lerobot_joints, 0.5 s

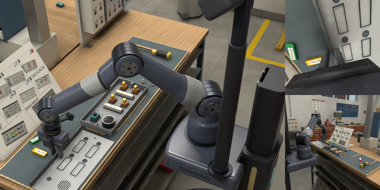R joints -37 58 58 0 63 127, 524 351 31, 0 0 -100, -100 -1 0, 24. Torso joints 542. Base. Camera -330 1218 1293, 37 -67 -64, -88 -47 -2
{"j1.pos": -37.0, "j2.pos": 58.5, "j3.pos": 58.3, "j4.pos": 0.2, "j5.pos": 63.3, "j6.pos": 126.6, "grip.pos": 22, "t1.pos": 542.2, "forward.pos": 0.0, "left.pos": 0.0, "turn_left.pos": 0.0}

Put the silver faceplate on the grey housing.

{"j1.pos": -37.1, "j2.pos": 58.5, "j3.pos": 58.2, "j4.pos": 0.2, "j5.pos": 63.5, "j6.pos": 126.6, "grip.pos": 0, "t1.pos": 542.2, "forward.pos": 0.0, "left.pos": 0.0, "turn_left.pos": 0.0}
